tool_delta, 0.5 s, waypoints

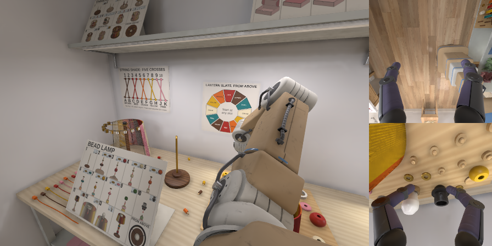R 308 492 582, 27 93 24, -66 0 75, 65, tips 0 -41 141, 0 41 141. L -513 295 -284, 0 100 0, 36 0 93, 126, tips 0 75 146, 0 -74 147. Base. Head -69 19. Camera 550, 0 33 95, 100 0 0

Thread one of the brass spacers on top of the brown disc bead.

R499489525502499506499t500500500i500500500 L500500500500500500500 E500501
